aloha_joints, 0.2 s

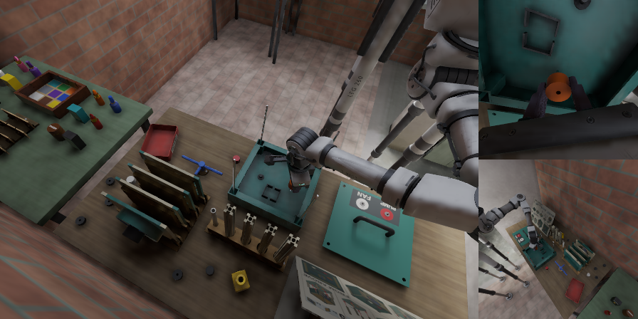R joints -20 96 112 131 94 75 -51, 482 -209 62, -7 12 -99, -86 -51 -1, 37. Torso joints 671. Base. Camera 889 -231 748, -50 -22 -84, -45 89 3
[-0.340, 1.669, 1.952, 2.282, 1.641, 1.308, -0.888, 0.33, 0.671, 0.000, 0.000, 0.000]

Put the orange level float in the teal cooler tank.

[-0.331, 1.650, 1.982, 2.268, 1.671, 1.295, -0.892, 0.29, 0.671, 0.000, 0.000, 0.000]
